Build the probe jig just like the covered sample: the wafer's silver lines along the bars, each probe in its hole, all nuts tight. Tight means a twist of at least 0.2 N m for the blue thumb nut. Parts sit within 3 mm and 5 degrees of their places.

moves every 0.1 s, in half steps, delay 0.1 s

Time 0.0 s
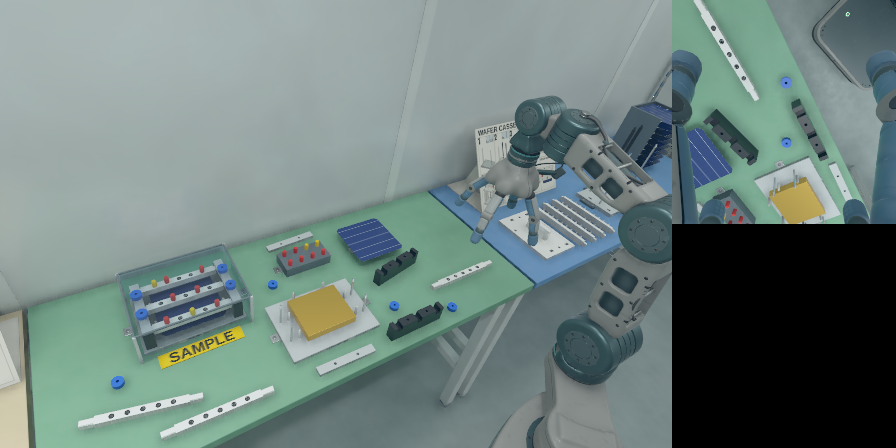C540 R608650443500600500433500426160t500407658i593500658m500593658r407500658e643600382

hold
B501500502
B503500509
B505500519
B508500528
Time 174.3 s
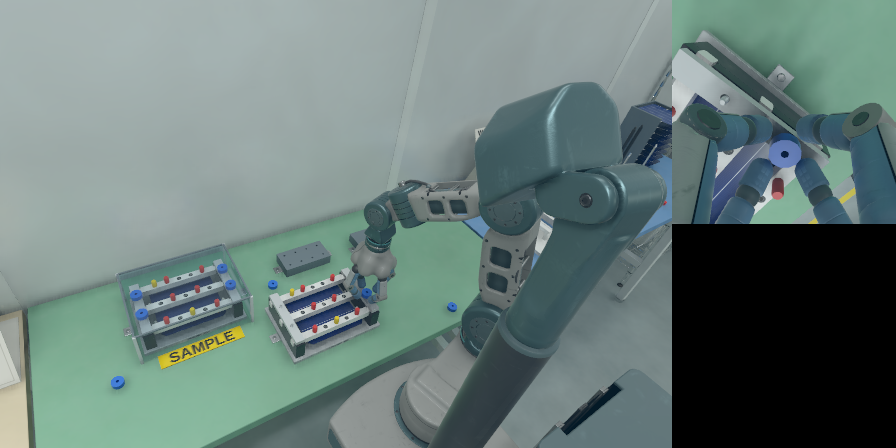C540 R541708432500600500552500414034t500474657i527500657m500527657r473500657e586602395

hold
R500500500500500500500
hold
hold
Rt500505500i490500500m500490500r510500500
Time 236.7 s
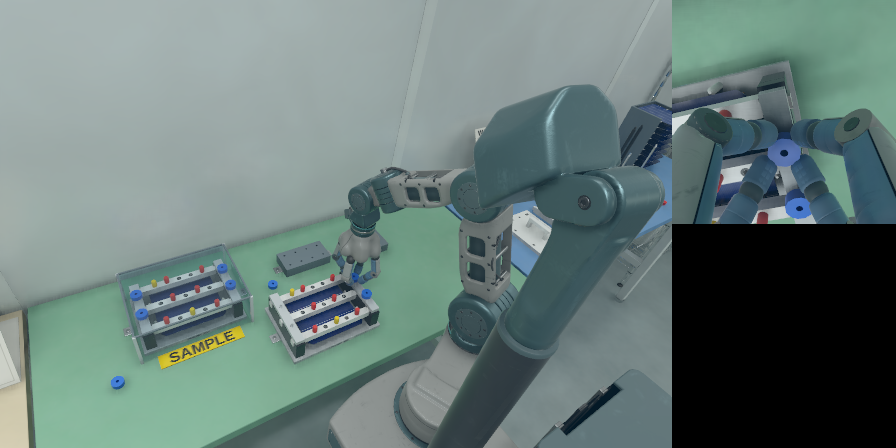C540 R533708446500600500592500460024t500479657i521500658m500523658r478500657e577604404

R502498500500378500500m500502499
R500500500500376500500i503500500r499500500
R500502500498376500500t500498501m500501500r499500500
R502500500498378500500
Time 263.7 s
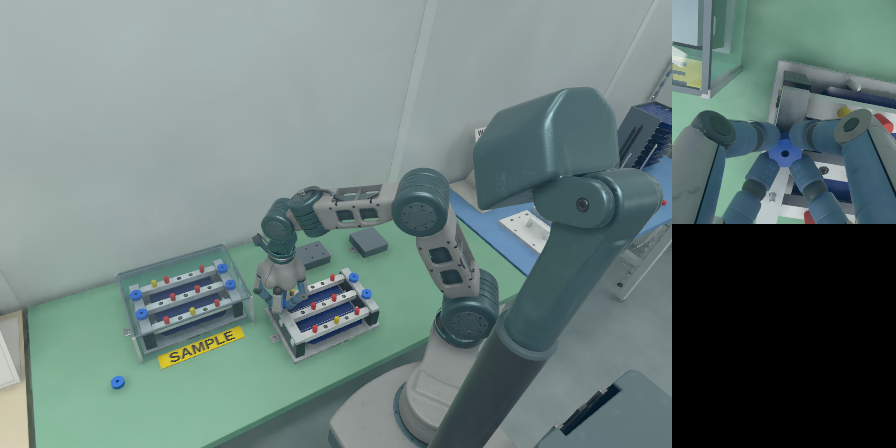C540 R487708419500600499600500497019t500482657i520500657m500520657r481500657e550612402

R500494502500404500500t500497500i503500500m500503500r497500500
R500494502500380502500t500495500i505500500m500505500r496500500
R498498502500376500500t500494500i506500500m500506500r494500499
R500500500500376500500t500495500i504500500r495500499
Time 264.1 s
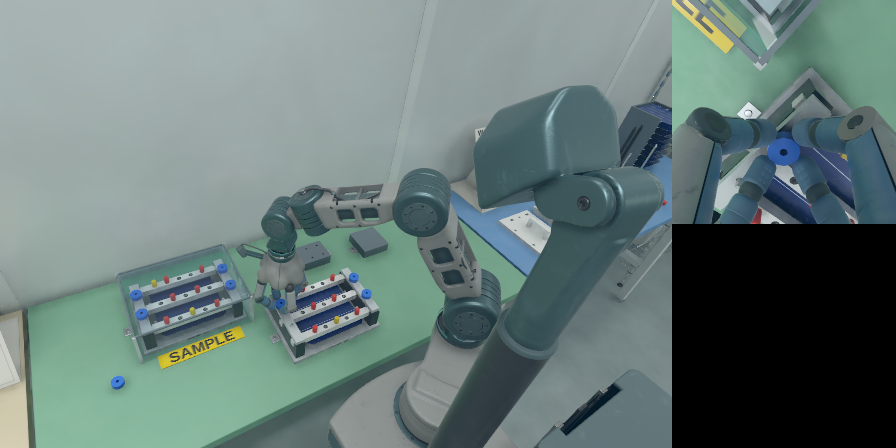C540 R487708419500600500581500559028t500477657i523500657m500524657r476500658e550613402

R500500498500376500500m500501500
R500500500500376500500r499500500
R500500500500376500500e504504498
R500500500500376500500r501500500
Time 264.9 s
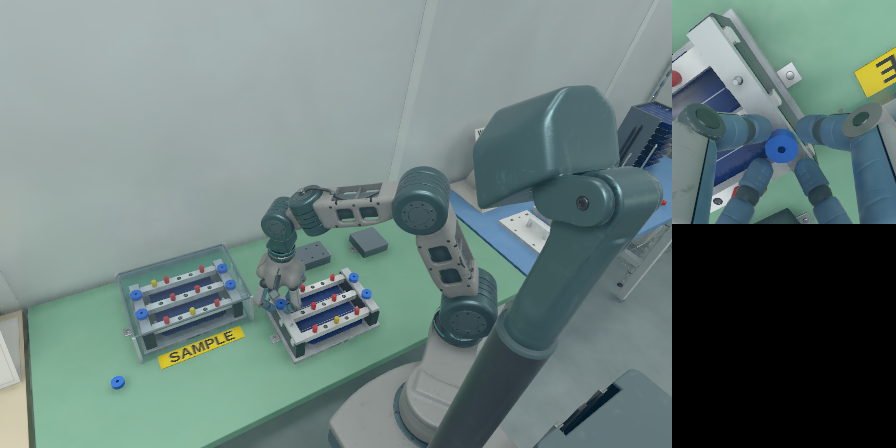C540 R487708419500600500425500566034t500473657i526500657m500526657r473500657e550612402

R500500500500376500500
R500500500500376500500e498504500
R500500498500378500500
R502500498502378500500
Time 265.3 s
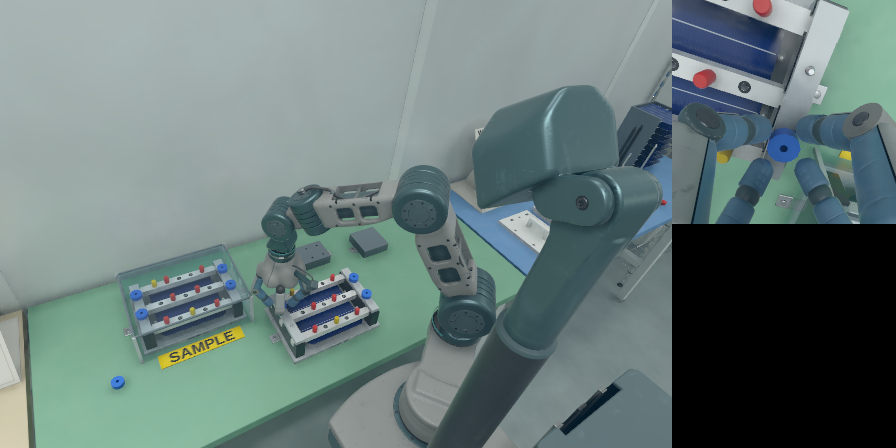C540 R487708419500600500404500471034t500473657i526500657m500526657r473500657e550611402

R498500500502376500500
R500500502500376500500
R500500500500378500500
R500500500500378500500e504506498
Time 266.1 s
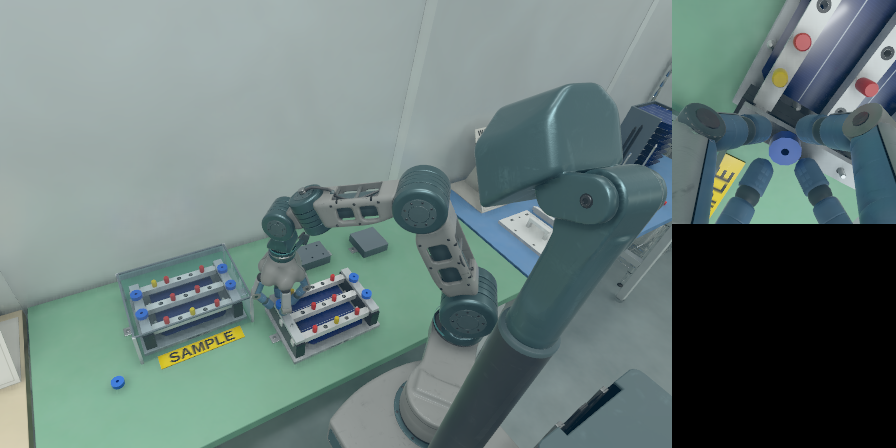C540 R487708419500600499550499413034t500473657i526500657m500526657r473500657e549611403

R502500500500386502500
R502500498500422502500
R500500500500462500500
R500500500500488500500
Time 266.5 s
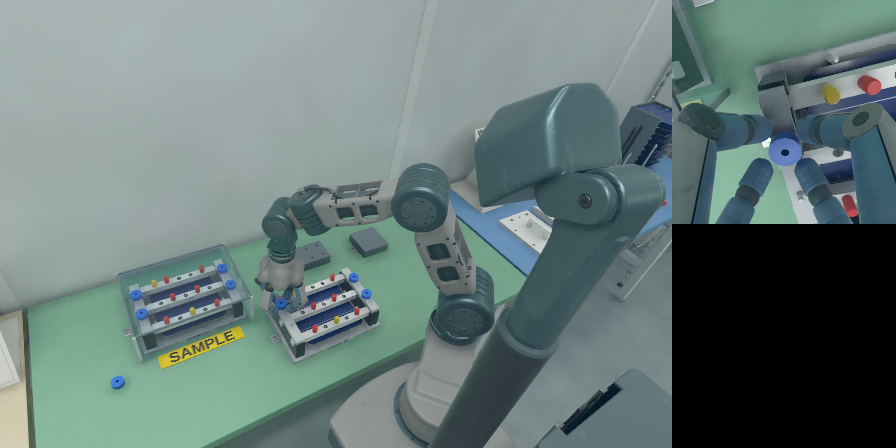C540 R487708419500600499589500454034t500473657i526500657m500526657r473500657e550610403

hold
R500498500
hold
hold
Rt500510500i490500500m500495500r510500500
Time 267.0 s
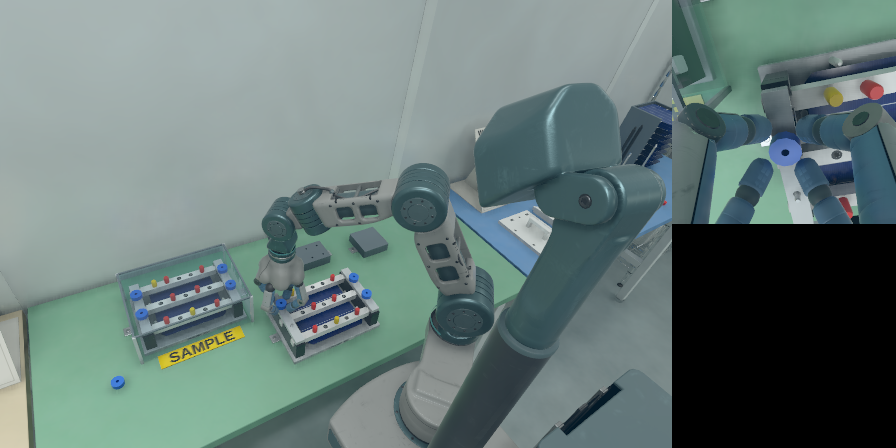C540 R487708419500600499590500456034t500473657i526500657m500526657r473500657e549610403

hold
Rt500505500i496500500m500495500r505500500
Ri501500500m500498500r499500500
Rt500508496i488500494m500488494r513500494
Rt500516491i475500486m500477487r525500486
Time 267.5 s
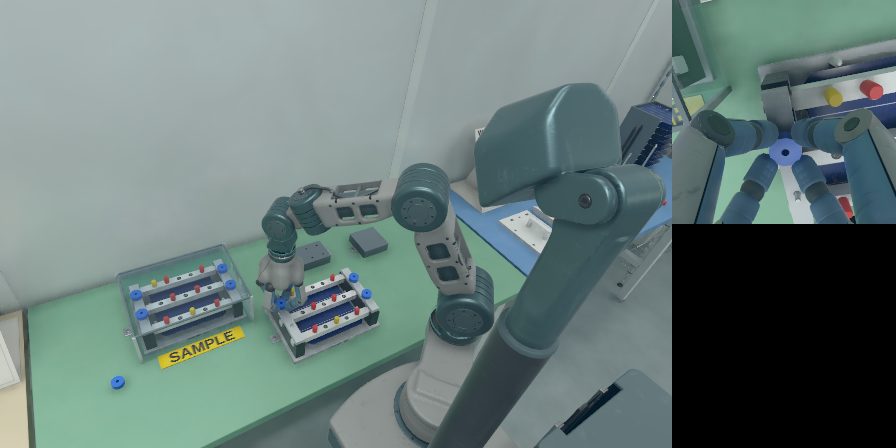C540 R487708419500600499590500456024t500480658i522500658m500523658r479500658e549610403

Rt500516492i475500486m500476487r525500486
Rt500514493i477500488m500478489r523500488
R500500500500526500500r522500487
R500500500500574500500
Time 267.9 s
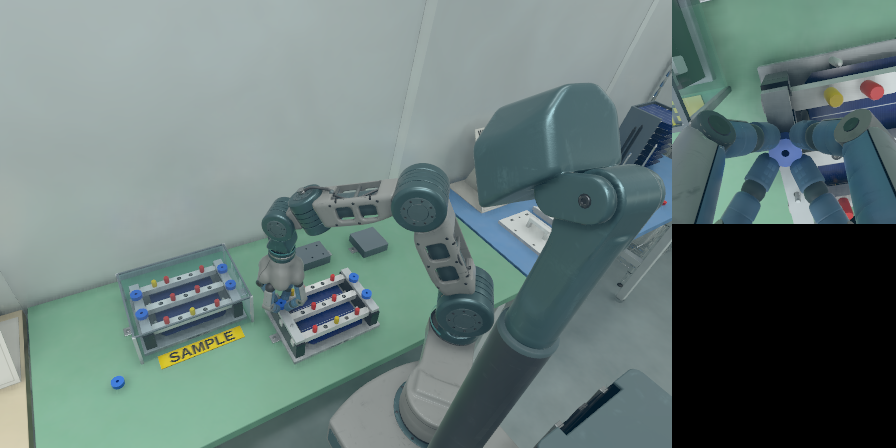C540 R487708419500600499590500456019t500482656i520500657m500521657r481500657e549610403

R500500500500610500500t500515492i476500486m500477487r524500486e506508497
R500500500500622500500t500517491i473500484m500474485r527500484
R500498500500624500500t500518490i470500482m500471483r529500482
R498500500500624500500t500519489i469500480m500470481r531500480
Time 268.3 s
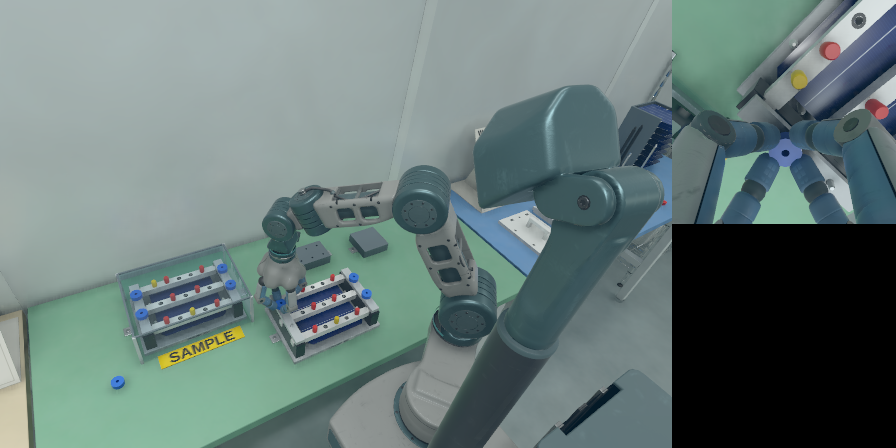C540 R487708419499600500542500409019t500482656i519500657m500521657r481500657e550611402

R498498498500622500500
R498498498500622500500
R498498498500624500500
R496498499500624500500
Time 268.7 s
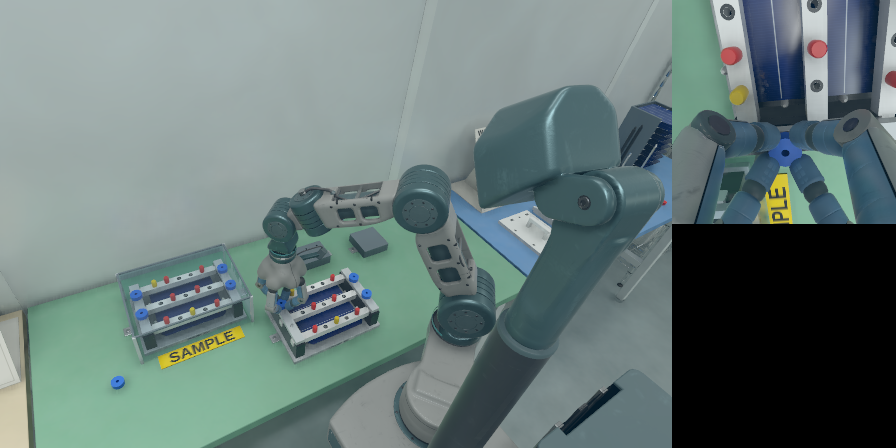C540 R487708419500600500456500410019t500482656i519500657m500520657r482500657e550611402

R496498500500622500500e498504500
R496498500500622500500
R496498500500624502500
R496498500500624502500e504506498
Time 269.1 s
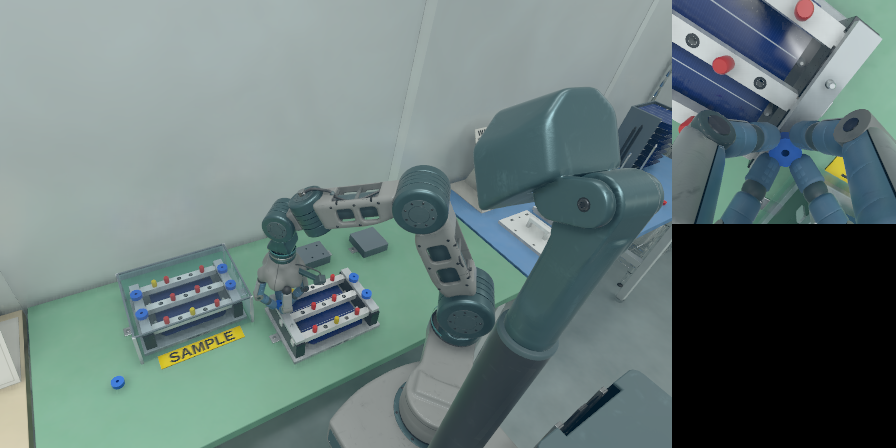C540 R488708419500600500402501479019t500482656i519500657m500520657r482500657e550611402

R496498500500624502500
R494498503500624500500
R494498503500624500500
R496498502500624502500
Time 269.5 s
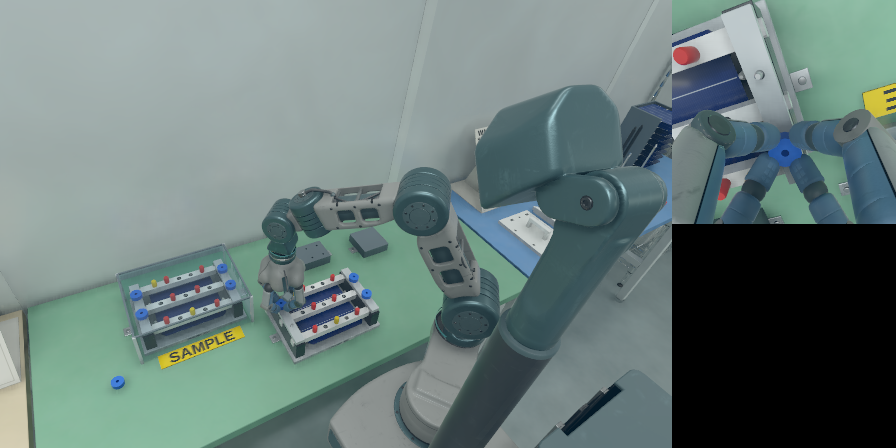C540 R487708418501600500423500563019t500482656i519500657m500520657r481500657e550612402

R496498502500624502500
R497498504500624502500e504508500
R497498504500624500500
R499498504500624502500
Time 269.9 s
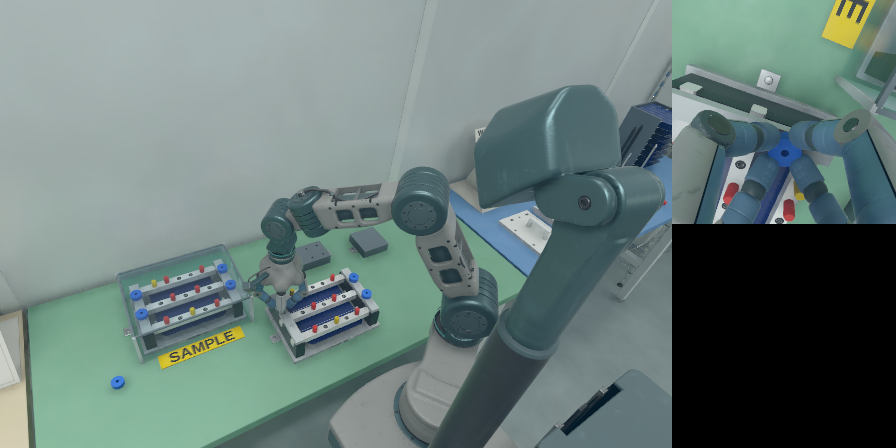C540 R487708418501600500501500600019t500482656i519500656m500520656r481500657e550612402

R499498504500624500500
R499498504502624500500
R498498502502624500500
R500498502502624502500
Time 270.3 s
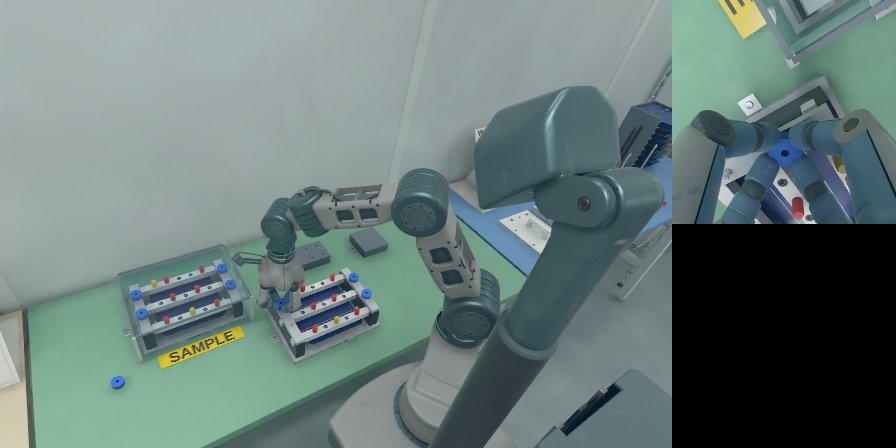C540 R487708418501600499579500561019t500482656i519500657m500520657r481500657e550613402

R500498502500600502500
R500498502500556500500e502504500
R500498502500522500500
hold
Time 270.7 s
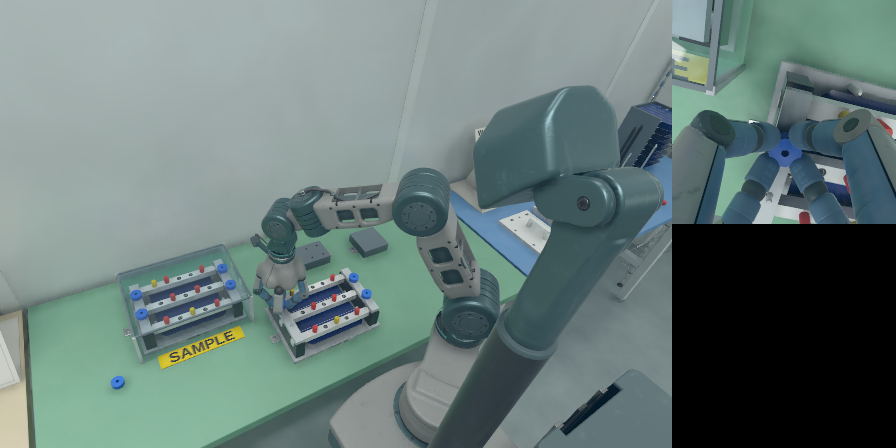C540 R487708419500600500600500496019t500483656i519500657m500520657r481500657e550613402

hold
Rt500514493i476499487m500477488r524499486
R500496502500490500500t500505498i492500496m500492496r509500496
R500496502500450500500t500499500i501500500m500501500r499500500
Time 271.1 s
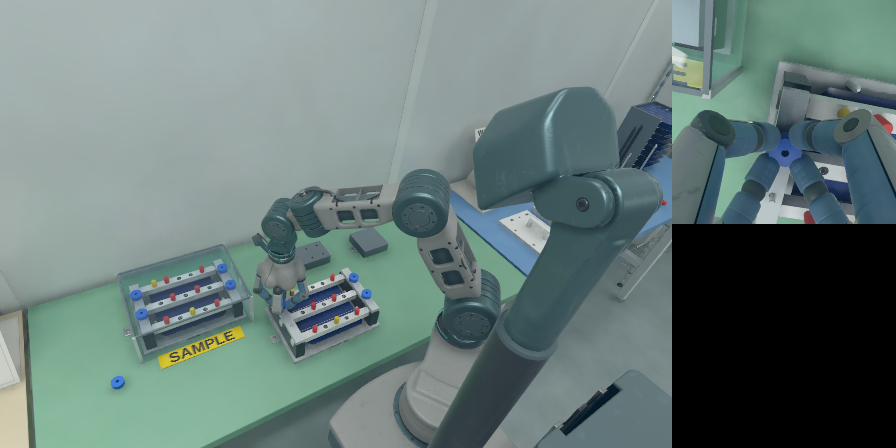C540 R487708419500600500600500495019t500482656i519500657m500520657r481500657e550613402

R500498502500404500500t500497500i503500500m500503500r497500500
R500498502500380500500t500496500i504500500m500504500r496500500
R500498500500376500500r497500499e504502498
R502500500500376500500t500498500
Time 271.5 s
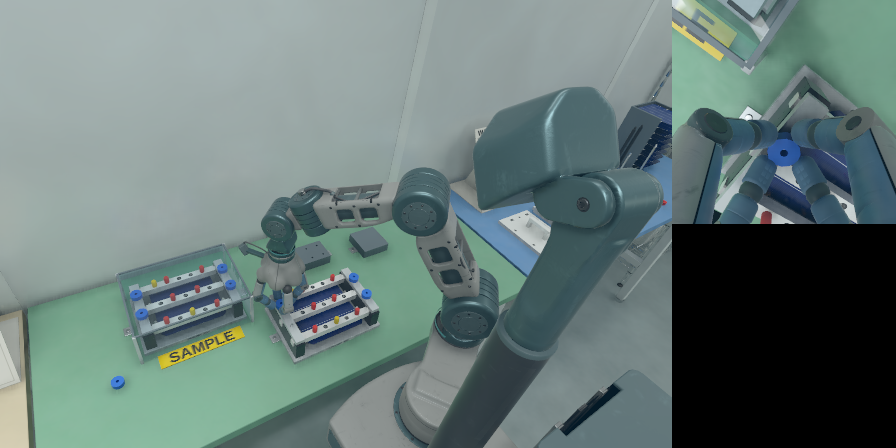C540 R487708419500600500587500549026t500479657i522500657m500524657r477500658e550612402

R502500500500376500500m500500499r499500499
R500502500500376500500t500498500i502500500m500500499
R498500500500376500500t500498500m500501500r499500500
R500498500500378500500t500498500
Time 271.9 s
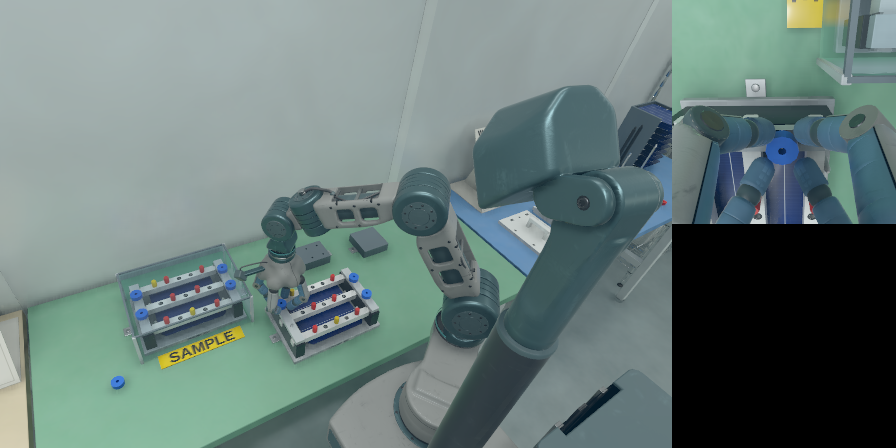C540 R487708419500600500504500600030t500476657i525500657m500525656r475500657e550612402

R500500500500378500500r499500501
R500500500500376500500t500499501e498504500
R500500500500376500500
R502500500500376500500i501500500
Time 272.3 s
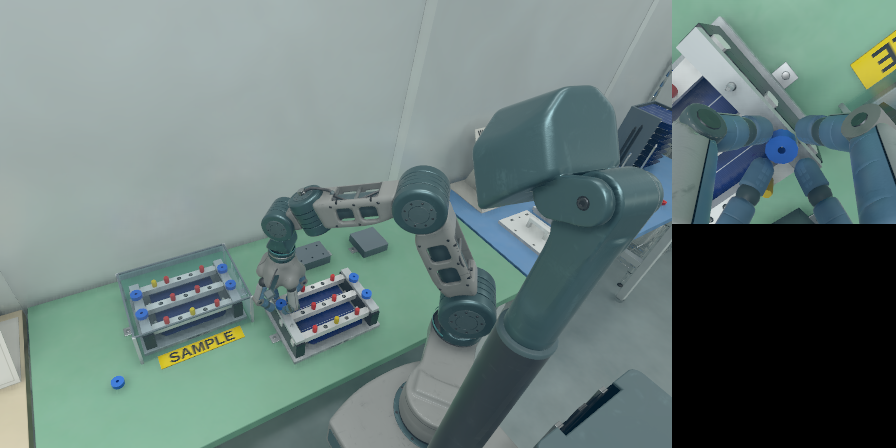C540 R487708419500600500432500573033t500474657i526500657m500526657r474500657e550612402

R500500498502376500500
R500500500502378500500
R500500500500378500500
R498500500500376500500e498504500
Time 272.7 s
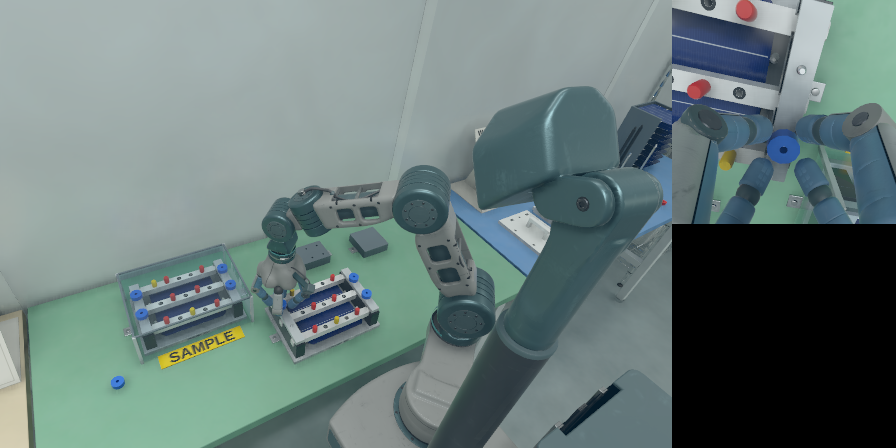C540 R487708419500600500400500493033t500474658i526500657m500526657r474500658e550611402

R500500500500376500500
R502498500500378500500
R500500500502378500500
R498502500502376500500
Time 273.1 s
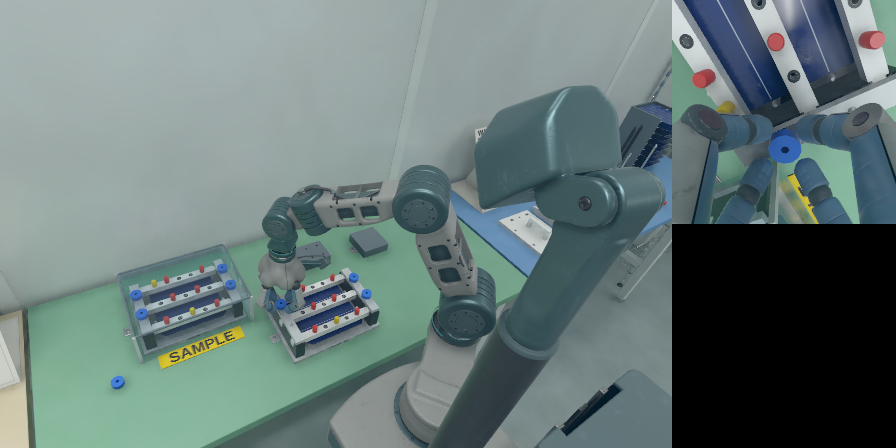C540 R487708419500600500453500412033t500474658i527500657m500526657r474500658e550611403

R500502500500376500500
R500502500500378500500e500502500
R500500500500378500500
R502498498500376500500
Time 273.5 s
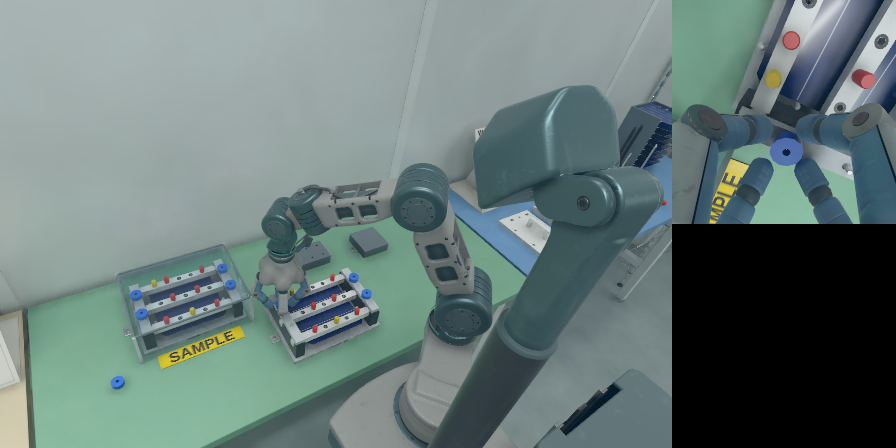C540 R487708419500600500529500404033t500474658i527500657m500526657r474500658e549611403

R500500500500384500500
R500500500500426500500
hold
hold
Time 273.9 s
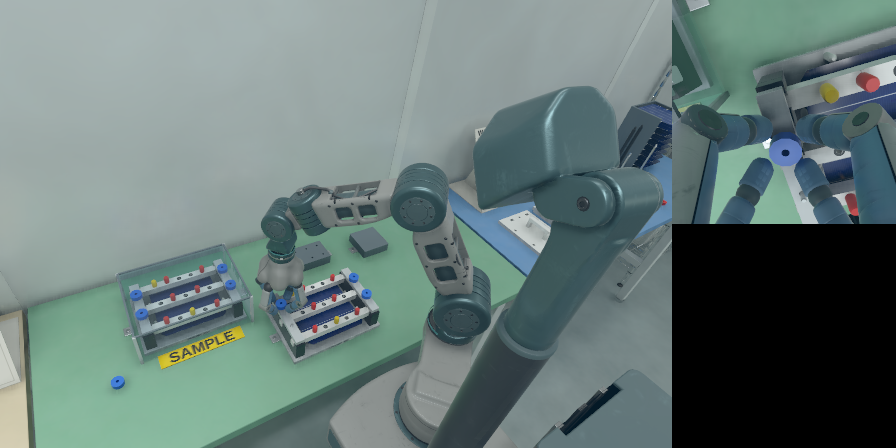C540 R487708419500600500587500451033t500474658i527500657m500526657r474500658e549610403

hold
Rt500506500i495500501m500496501r505500500
Ri490500501m500490501
Rt500506499i493500500m500494500r506500499
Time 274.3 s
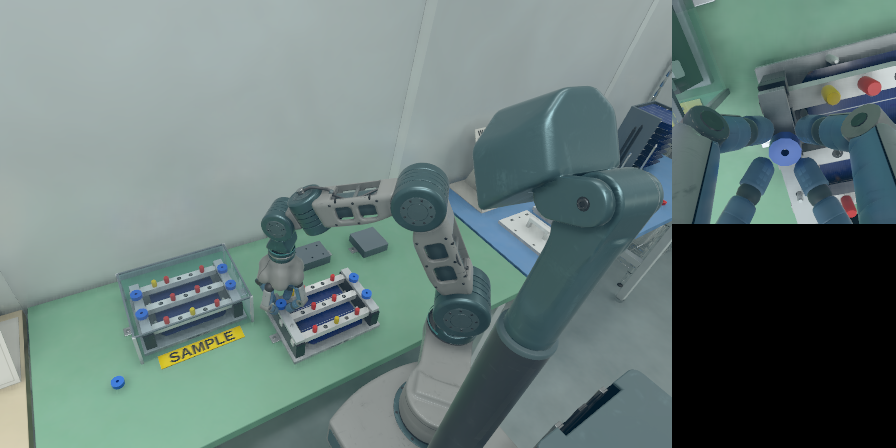C540 R487708419500600500588500452029t500477658i525500658m500525657r476500658e549610403

Rt500505500i494500500m500498500r506500500
Rt500501500i499500499m500500499r505500500
Rt500508496i486500493m500485493r511500494
Rt500515492i474500486m500473486r522500487
Rt500514492i476500487m500475487r521500488
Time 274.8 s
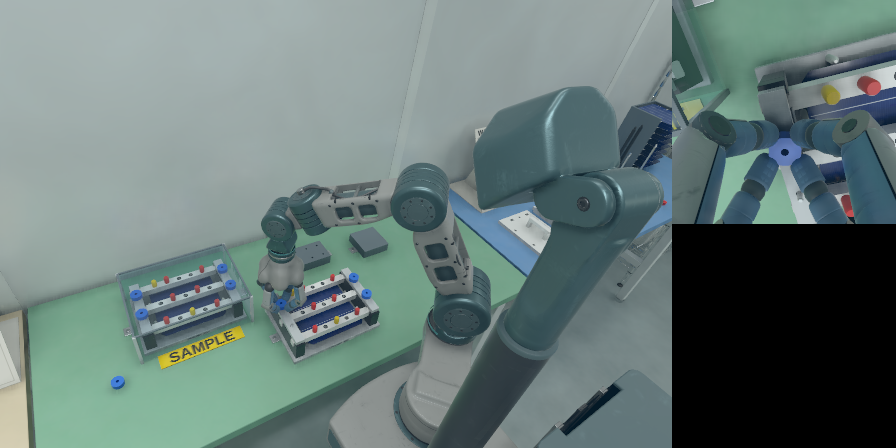C540 R487708419500600500588500452021t500481657i520500658m500521658r480500658e549610403

R500500500500508502500
R498500500500548502500i476500487m500476487r521500488e506508497
R498500500500594500500m500475487
R498500500500618500500t500514492i474500485m500474485r523500486
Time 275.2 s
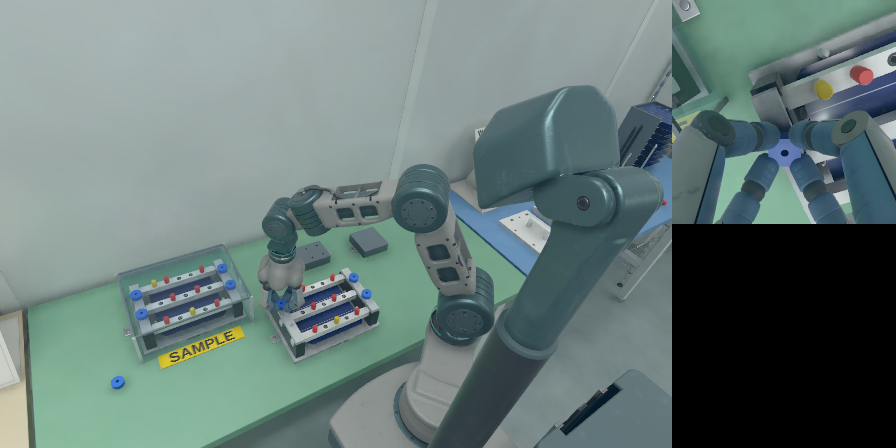C540 R487708419500600500567500425019t500482657i519500658m500520658r481500657e550611403

R498500500500624500500t500517491i471500483m500471483r526500484
R498498500500624500500t500518489i469500480m500468480r528500482
R498498500500624500500t500519489i467500479m500467479r530500481
R498498500500622500500
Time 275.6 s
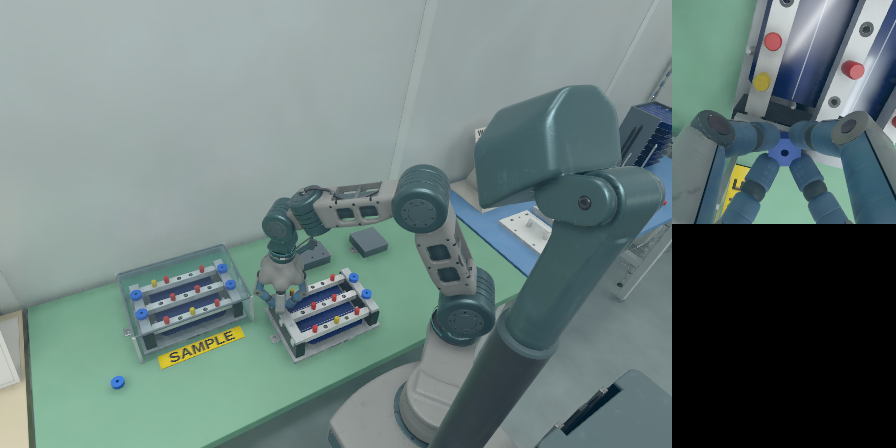C540 R487708419500600500483500401019t500482656i519500658m500520657r481500657e550611403

R498498500502622500500e500502498
R496498500502624500500
R496498500500624502500
R496498500500624502500e506506497
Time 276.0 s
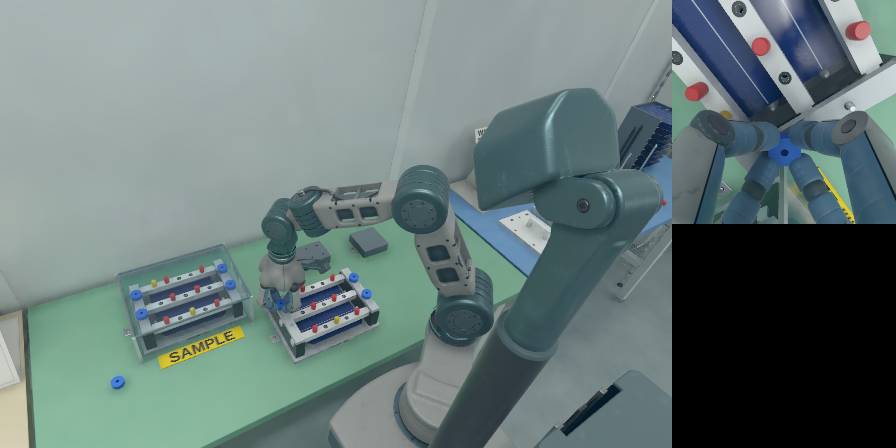C540 R487708419500600500418500442019t500482656i519500658m500520657r481500657e550611402

R496498500500624500500
R496498502500624500500
R496498502500624500500
R496498502502624500500
